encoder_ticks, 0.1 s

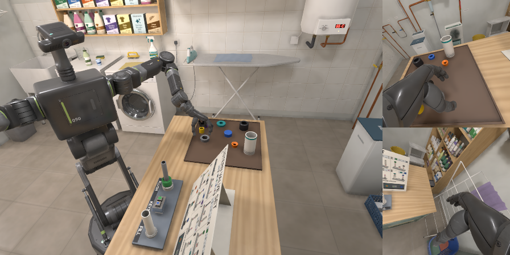R joints 112 43 -70 78 -103 97 -147, 543 -269 1320, 0 0 -100, 100 0 0, 96, tips 15 -12 123, 21 106 124, 4 106 125, -13 107 122, -28 104 102. L joints 79 110 -105 130 30 -50 111, 313 494 948, 30 -19 -94, -55 -84 -1, 65, tips 15 -7 124, 24 -87 125, 6 -87 125, -10 -40 66, -21 -39 59. Torso joints 350. Base. Camera 1071 -82 1654, -68 46 -57, 59 80 -6
3323,2532,1253,2935,874,3149,372,96,15,-12,123,21,106,124,4,106,125,-13,107,122,-28,104,102,2951,3295,848,3525,2392,1476,3310,65,15,-7,124,24,-87,125,6,-87,125,-10,-40,66,-21,-39,59,350,0,0,2048

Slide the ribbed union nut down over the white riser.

3323,2532,1253,2935,874,3149,372,96,15,-12,123,21,106,124,4,106,125,-13,107,122,-28,104,102,2939,3359,798,3476,2351,1602,3325,65,15,-7,124,24,-87,125,6,-87,125,-10,-40,66,-21,-39,59,350,0,0,2048
